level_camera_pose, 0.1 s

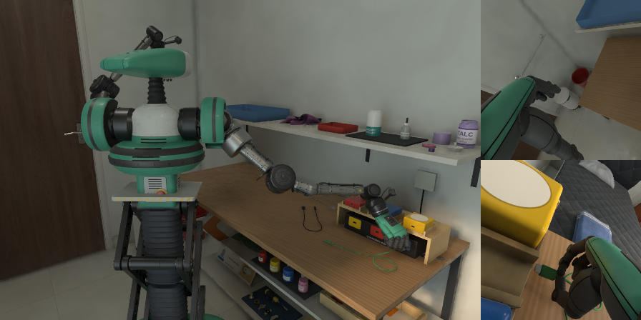R 544 600 983, 9 99 7, 48 2 -88, 0, tips 17 37 107, 21 51 108, 6 45 63, -10 43 56, -21 42 51. L -364 10 1590, 0 100 0, -2 0 -100, 96, tips 15 12 123, 21 -106 124, 4 -106 125, -13 -107 122, -28 -104 102. Base. Camera 636, 0 26 97, 100 1 0
R636650496509599507548502412000t500500500i500500500m500500500r500500500l500500500 L409503647500600500498500400096t500500500i500500500m500500500r500500500l500500500 B500500500

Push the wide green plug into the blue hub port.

R636650496509599507548502412001t501505498i500496498m500500501r499500501
